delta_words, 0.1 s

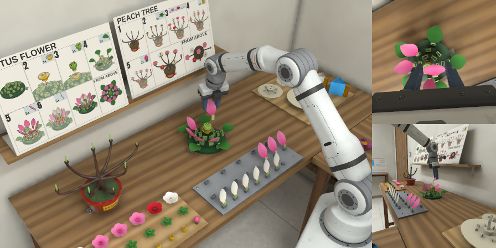R 106 1036 1388, -6 98 17, 93 -1 37, 43. Camera 1188, 0 63 78, 100 -1 0

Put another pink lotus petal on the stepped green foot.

R left 30 down 40 away 35 tipaway 1 cw 3 tipleft 1 close 2
